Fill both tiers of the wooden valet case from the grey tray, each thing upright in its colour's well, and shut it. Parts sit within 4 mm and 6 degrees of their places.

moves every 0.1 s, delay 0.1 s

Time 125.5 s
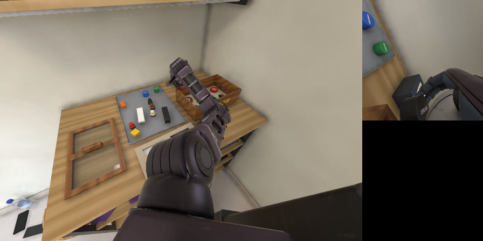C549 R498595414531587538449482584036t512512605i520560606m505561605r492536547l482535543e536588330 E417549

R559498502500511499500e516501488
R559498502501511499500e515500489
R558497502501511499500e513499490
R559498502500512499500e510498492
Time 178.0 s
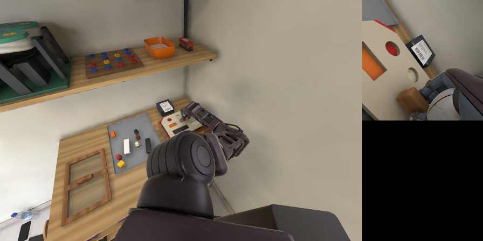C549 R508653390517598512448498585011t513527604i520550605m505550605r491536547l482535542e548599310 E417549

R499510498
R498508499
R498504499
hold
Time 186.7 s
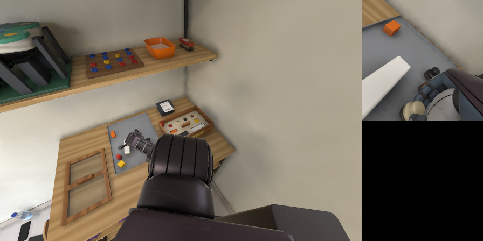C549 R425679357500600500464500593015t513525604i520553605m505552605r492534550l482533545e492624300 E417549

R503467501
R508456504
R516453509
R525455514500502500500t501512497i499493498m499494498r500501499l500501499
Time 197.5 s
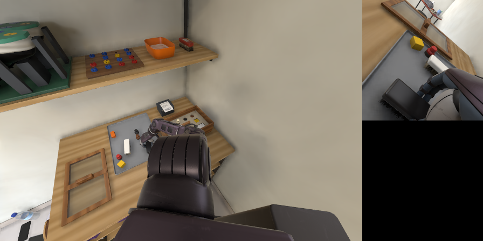C549 R445680353500600500403500474032t512517605i521560606m506561605r492534556l482533550e513610322 E417549

Rt501505499i499496499m500499500
Rt501511498i499494499m499498499r500500498l500500499
Rt501516496i499492498m499496498l500500498
Rt501516497i499491498m500495498r500500497
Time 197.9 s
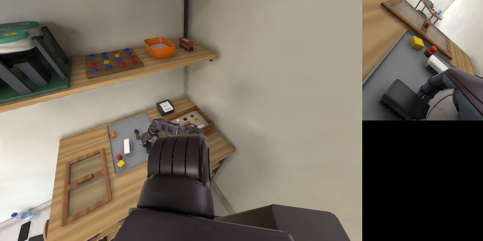C549 R445680353500600500403500474030t512517605i520559606m505560605r492534555l482533549e513610322 E417549

Rm500494498l501500498
Rt502515497r500500498l501500498
Rr500500498
Rr500500498l500500498
hold
Rr500500498l500500498
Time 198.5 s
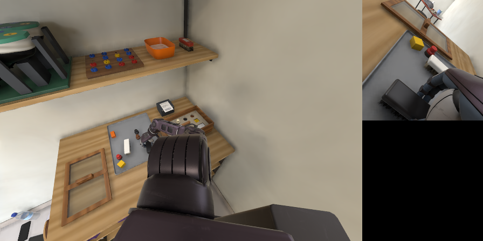C549 R445680353500600500403500474030t512517605i520559606m505560605r492534551l482533546e513610322 E417549

R500492499
R501478499r500500498l500501498
R505463501
R511453502
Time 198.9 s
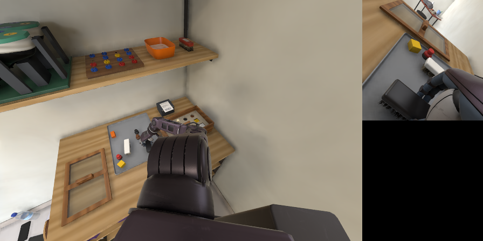C549 R445674353500600500403500474030t512517605i520559606m505560605r492534549l482534543e515609323 E417549

R516452503500502500500r500501499l500501499
R519459504500507500500
R520470505499513500500
R519479505499518500500
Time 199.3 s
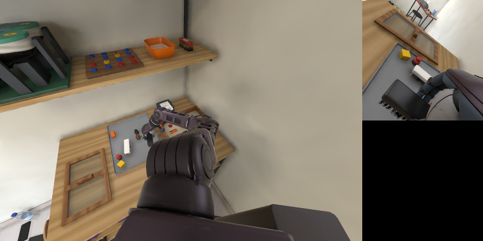C549 R451657355500600501402500480030t512517605i520559606m505560605r492535548l482535542e526601326 E417549

R520484505500520500500r500501499
R521488505500521500500
R523489506500521500500
R524490506500521500500
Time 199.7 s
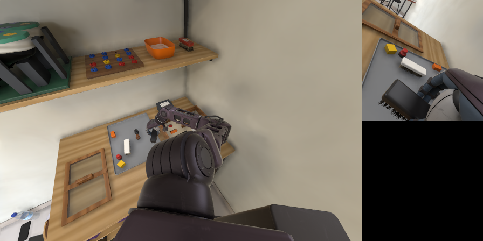C549 R460651358500600500400500507030t512517605i520559606m505560605r492535547l482535542e536598322 E417549

R525492506500520499500
R527493507500520499500
R528494508500521500500
R529494508500521500500
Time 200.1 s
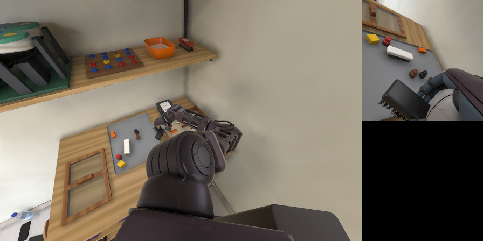C549 R470648361500600500406500534030t512517605i520559606m505560605r492536547l482535542e544598315 E417549

R528495507500521500500
R527496507500520500500
R525498507500520500500
R523500506500521499500
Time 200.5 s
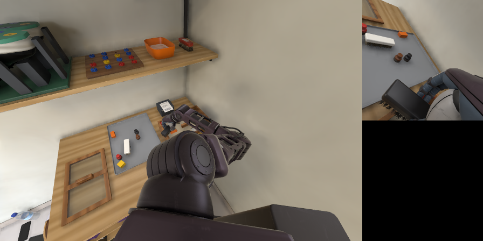C549 R481646364499600499419500559030t512517605i520559606m505560605r492536547l482535542e549600307 E417549

R521502505500521499500
R520503505501521500500
R520507505501520500500
R521511505500518500500
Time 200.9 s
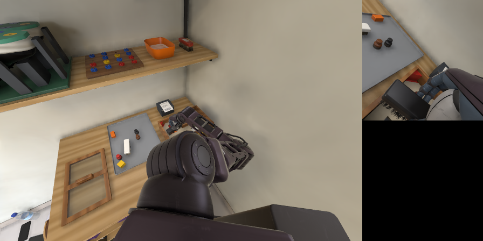C549 R490647367499600500439500579030t512517605i520559606m505560605r492536547l482535542e551604300 E417549

R520520506500513499500
R519532505
R513537504
R507532501500500500500
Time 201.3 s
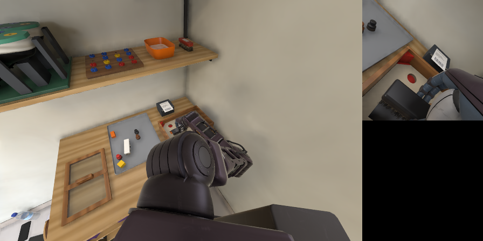C549 R498657369500600500451500587030t512517605i520559606m505560605r492536547l482535542e549608295 E417549

R502520499
R499510499
hold
hold
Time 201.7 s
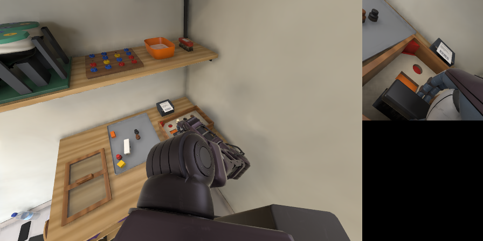C549 R500664369499600499451500587030t512517605i520559606m505560605r492536547l482535542e547609294 E417549

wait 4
R498499499
hold
hold
R499499499
hold
R499500499
R500503498501500501500
R500507498
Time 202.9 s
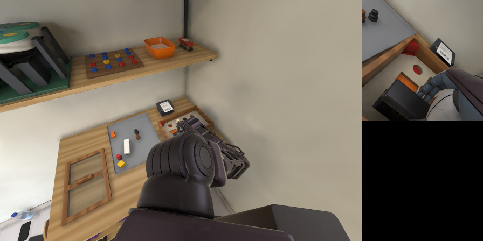C549 R499664369500600500451500587030t512517605i520559606m505560605r492536547l482535542e547610294 E417549

R500510498
R499509499t501511498i499493499m500495499
R499506499t500504500i500498500m500498500
Rt500499500i500501500m500501500
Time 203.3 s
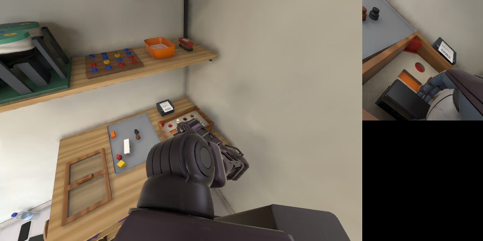C549 R500668369499600500451499587030t512517605i520559606m505560605r492536547l482535542e547611293 E417549

Rt500497500i500503500m500503500
Rt500496500i500505500m500505500
hold
Rt501499500i500504500m500502500r500500502l500498502
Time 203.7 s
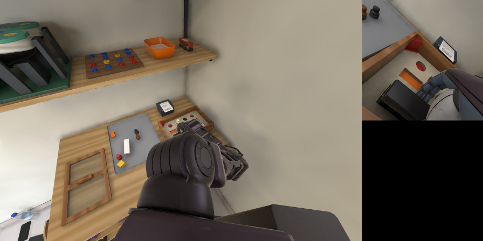C549 R500668369499600500451499587036t512514605i520562606m506563605r492536547l482535542e546611293 E417549

Ri500502500r500499503l500498504
Rr500498506l500499503
Rr500499505l501500505
hold
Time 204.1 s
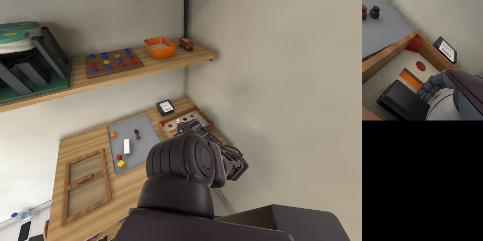C549 R500668369499600500451499587040t512513605i520566606m506565606r492534550l482533545e546611293 E417549

Ri500499500r500500502
Rr500500502
Rl500500501
R498492499i500500499
R496479498
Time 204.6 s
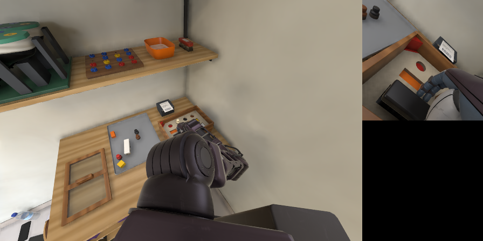C549 R500668369499600500451499587040t513513605i520565606m506565606r492534555l482533549e546611293 E417549

R486469494t500503499i500496499m500498499
R471466489t500508499i499494500m500496499r500500499l500500499
R456473484500499500500t500503500i500499500m500499500r499500500l500499500
R447485481500498500500t500507500i500498500m500496500r500500499l500500499
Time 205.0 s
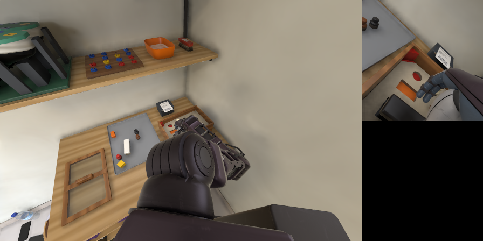C549 R494658367499600500451499587034t513516604i520561605m506563605r492534555l482533550e547610293 E417549

R443496480500497500500t500499500i500501500m500499500r500500501l500500501
R442502479t500498500
R442505479500498500500
R443507479500498500500
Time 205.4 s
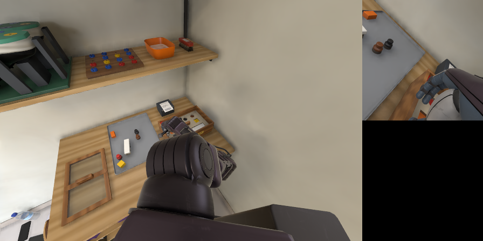C549 R474655360499600501449499586030t513518604i520561605m506561605r492534555l482533550e536617295 E417549

R442507479500497500500
R442507479
R443507479500498500500
R443507478500498499500
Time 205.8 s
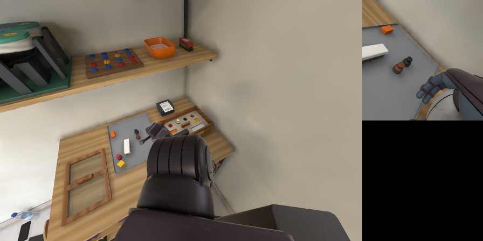C549 R452658352499600500447499585032t513517604i520561605m506561605r492534556l482533550e520624295 E417549

R442507478500497500500
R442506479
R444507479500498500500
R444508479500498500500
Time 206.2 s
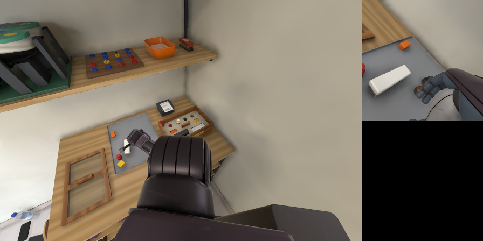C549 R429661344499600500444499583032t513517604i520561605m506561605r492534556l482533550e502627293 E417549

R446510480500497500500
R449513481e461493501
R459516484500498500500e471492506
R474518490e481494505
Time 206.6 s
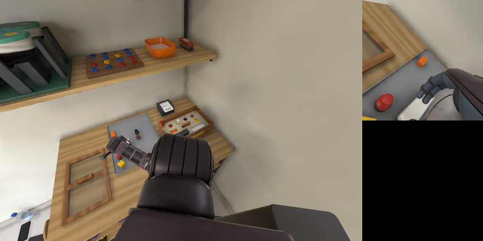C549 R408665336500600500442500581032t513517604i520561605m506561605r492534556l482533550e485626291 E417549

R488515494
R496508497
hold
hold
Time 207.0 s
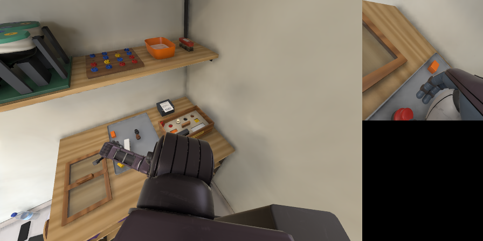C549 R401671334500600500441500581032t513517604i520561605m506561605r492534556l482533550e479624292 E417549

hold
hold
R501500499
hold
R501500499
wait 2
R501507499501493500500
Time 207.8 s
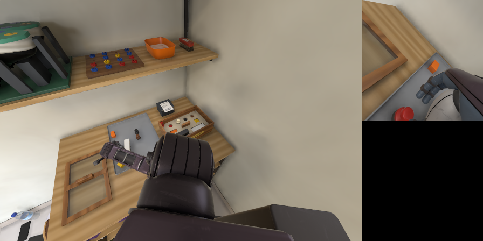C549 R401671334500600500441500581032t513517604i520561605m506561605r492534556l482533550e479625292 E417549

R501515499501488500500
R501520500500489500500
R501518500500494500500
R500511499
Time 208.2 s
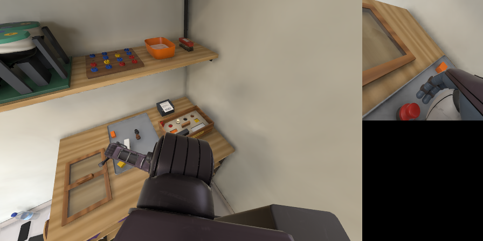C549 R401677334500600500431500573032t513517604i520561605m506561605r492534556l482533550e481624294 E417549

R500504498
hold
Rt500505500i500496500m500496500
hold
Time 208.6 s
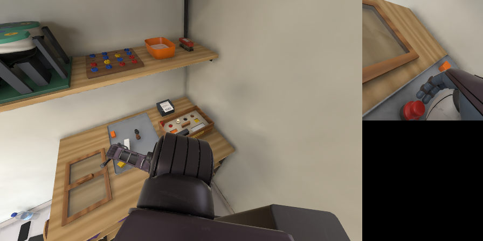C549 R401679334500600501431499572032t513517604i520561605m506561605r492534556l482533550e481624294 E417549

Ri500496500m500496500
Rt500504500i500496500m500496500
Ri500496500m500496500
Rt500504500i500496500m500496500
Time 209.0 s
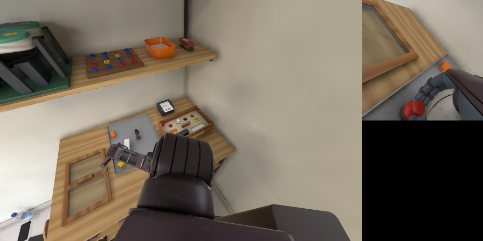C549 R401679334500600501431500572020t513523604i520556605m506556605r492534556l482533550e481624294 E417549

Rt500504500i500495500m500496500
Rt500499500i500501500m500496500
Rt500504499i500498499m500499499
Rt501510497i499496498m500498498r500500498l500500498
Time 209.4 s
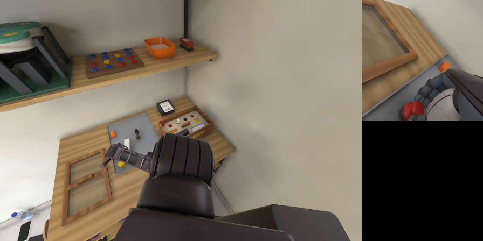C549 R401679334500600501431499572018t513523605i520554605m506552605r492534556l482533550e481624294 E417549

Rt501511497
Rm499497499r500500497l501500498
Ri499495499l501500498
Rm500496499r500500498
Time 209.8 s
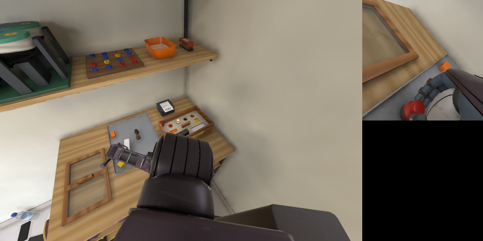C549 R401679334500600501431500572016t513525604i520554605m505553605r492534553l482533548e481624294 E417549

Rr500500498l500500498
hold
R501493500r500500498l500500498
R502480500t500510497i500494498r500500498
R506467503r500500498l500501498
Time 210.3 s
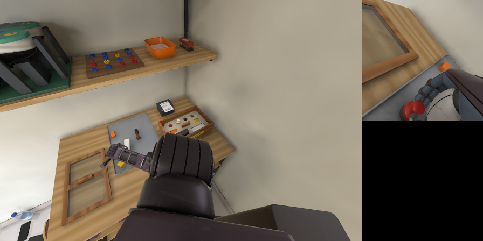C549 R401678334500600501431499572016t513525604i520554605m505553605r492534551l482533546e481624294 E417549

R513458508m499495498r500501498
R522457515500502500500t501511497
R531462521500506500500t502512497i499494499l500501499
R538471526500510500500i498493498m500495498r499501499
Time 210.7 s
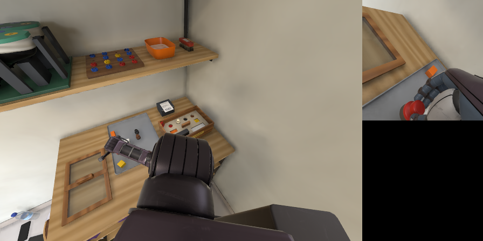C549 R406664337500600501431499573015t512526604i521553605m505552605r492534548l482534544e486624298 E417549

R542480529500512500500
R545487531501512500500
R546491531501511500500
R547493532501510500500
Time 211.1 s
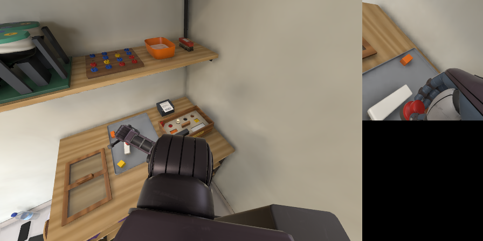C549 R422655348499600501443499582015t513526604i520554605m505552604r491535547l482535543e497624301 E417549

R546494532500510500500
R546494532500510500500
R546494531501510500500
R546494531501510500500
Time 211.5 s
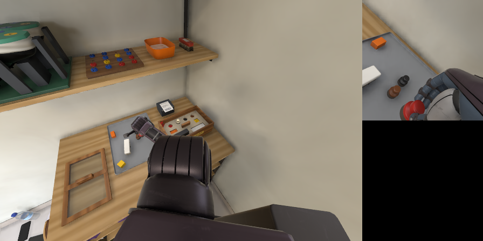C549 R440652361499600501454498589015t513526604i520554605m505552604r491535547l482535543e507623304 E417549

R546494531501511499500
R546494532500511499500e521490510
R546496532501511500500
R545500532501511500500
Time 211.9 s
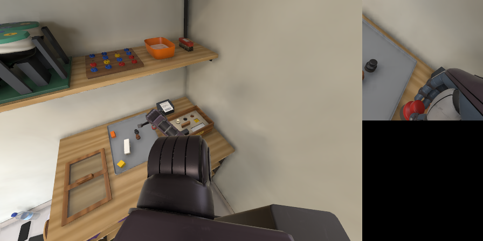C549 R458650374499600502467498595015t513526604i520554605m505552604r491535547l482535543e516620307 E417549

R544506531501513500500
R538516527501511500500
R530527520
R519531512t500512497i499492498r500501499
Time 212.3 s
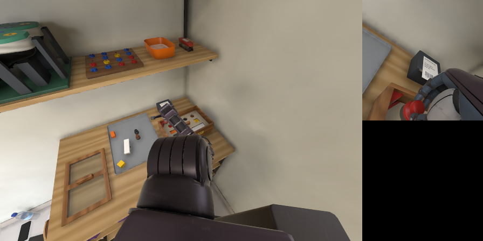C549 R475653386499600503483497598015t513526604i520554605m505552604r491535547l482535543e521617309 E417549

R509527505
R502518501
R500509499
hold
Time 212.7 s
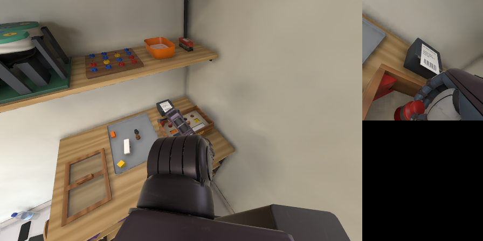C549 R480663390499600503484497599014t512526604i520553605m505552604r491536547l482535543e521617308 E417549

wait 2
R499499499
hold
R498499499
Rt502512496m501496499
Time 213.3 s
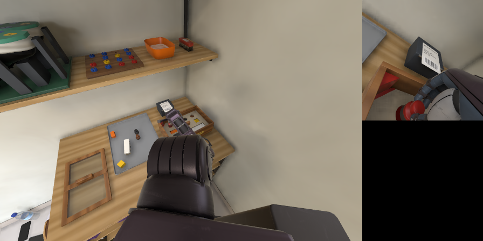C549 R481664390499600503484497599014t512526605i520553605m505552604r491536547l482535543e521618308 E417549

R498499499
hold
hold
hold
R500503498
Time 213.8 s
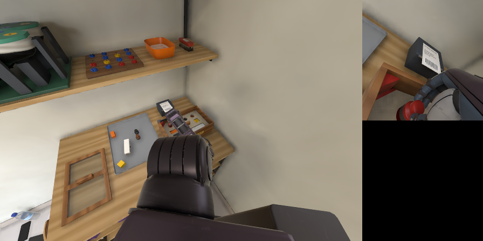C549 R480664390499600503484497599015t512526604i520553605m506552605r491536547l482535543e521618308 E417549

R500507498
R500509498
R499508499t501509497i499494498m500497499
R499505499t500503499i499498499m500499499
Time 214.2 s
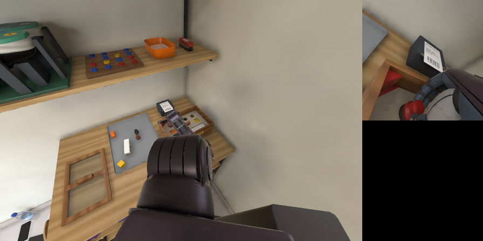C549 R480666390499600503484497599015t512526604i520553605m506552605r491536547l482535543e520618308 E417549

R499502499t500499500i500501500m500501500
Rt500497500i500503500m500503500
Rt500495500i500505500m500505500
Rt501492500i500507500m500508500r500499503l500499501
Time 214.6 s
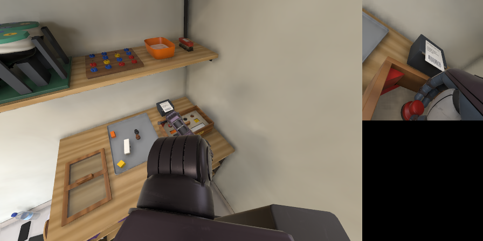C549 R480667390499600503484497599020t512523604i520556605m506555605r491536547l482535543e520618308 E417549

Rt501494500l500498505
Rt500497500r500498506l500499503
hold
Ri499500500r500500503l501500501
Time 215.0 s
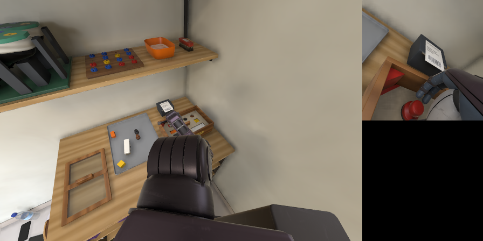C549 R480667390499600503484497599033t512517604i520562605m506562605r491534552l481533546e520618308 E417549

Rr500500502
Rr500500502l500500501
Rl500500501
Rr500500501l500500501
R498492498l500500501
R497479496l500500501
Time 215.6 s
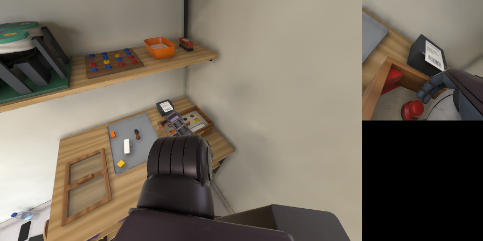C549 R480667390499600503484497599033t512517604i519562605m506562605r492534555l482533548e520618308 E417549

R490470490500498500500t500494500i500506500m500506500l500500501
R479469481499495501500
R469478471498491502500
R461490464497486503500l501500501
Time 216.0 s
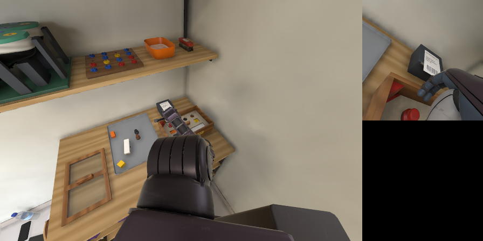C549 R475657385498600503480497598043t512512604i520567605m506567605r492534555l482533549e521618307 E417549

R458501461496484504500
R457507461496484504500
R457511460496485504500
R457513460497485504500
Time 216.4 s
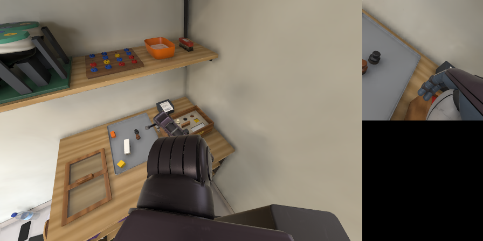C549 R459657370494600497460500592045t512511604i520568605m506568605r492534555l482533550e520620304 E417549

R457513460497486504500
R457513459497486504500
R457512460497486504500
R457513460497485504500
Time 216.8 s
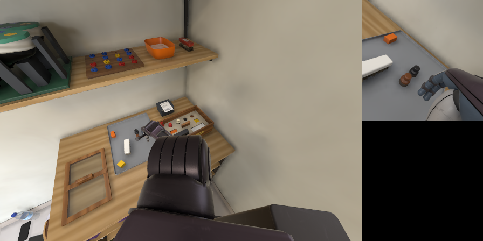C549 R442662354490599492444501583045t512511604i520568605m506568605r492534555l482533550e515623299 E417549

R457512460497485504500
R457513460496485503500
R458513460496486503500
R459512462497486504500
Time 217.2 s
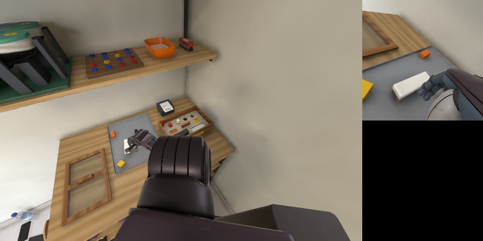C549 R425668339488598485428502569045t512511604i520568605m506568605r492534555l482533550e508626297 E417549

R462511465498487504500
R467509470498489503500
R476507477498492502500
R484504484498495501500
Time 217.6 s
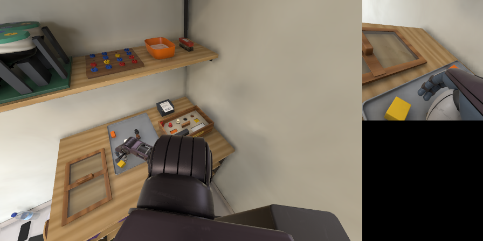C549 R411672326487597480418501557045t512511604i520568605m506568605r492534555l482533550e499627295 E417549

R491502491499497501500
hold
hold
hold
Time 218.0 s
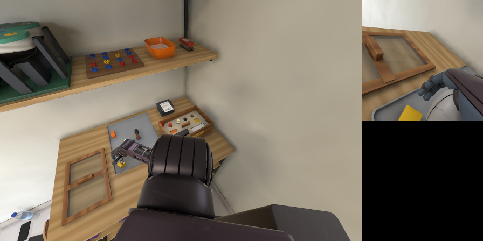C549 R408673323487597478415500553045t512511604i520568605m506568605r492534555l482533550e496627295 E417549

hold
hold
R501500499
hold
R501500499
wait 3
R500511499
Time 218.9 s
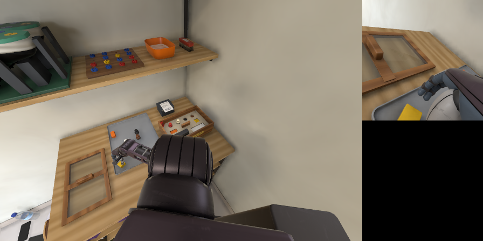C549 R408673323487597478415500553045t512511604i520568605m506568605r492534555l482533550e496627295 E417549

R500521499500501501500
R500524499
R499520499
R500512499
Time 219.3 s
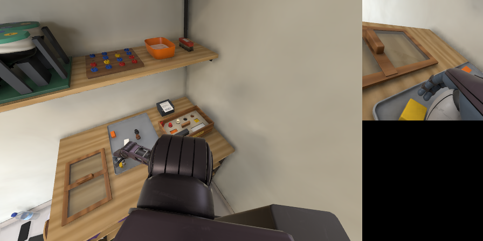C549 R408679323486596478416500554045t512511604i520568605m506568605r492534555l482533550e496627294 E417549

hold
hold
Rt500506500i500495500m500495500
hold
